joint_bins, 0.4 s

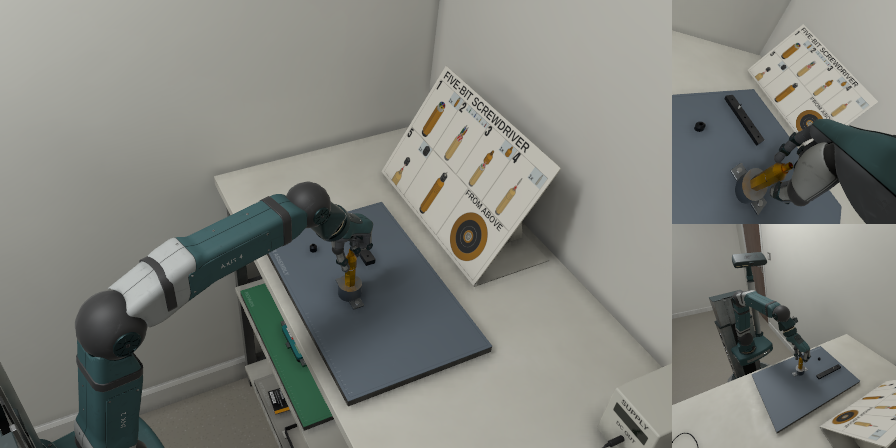R joints -5 4 87 52 0, 586 60 117, 0 0 -100, 100 9 0, 13, tips 8 28 125, 23 67 125, 6 45 70. Torso joints 322. Camera 4 -702 1068, 43 60 -67, 82 -57 1

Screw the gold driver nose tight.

128 128 128 128 128 0 135 141 127 124 115 125 128 128 128 128
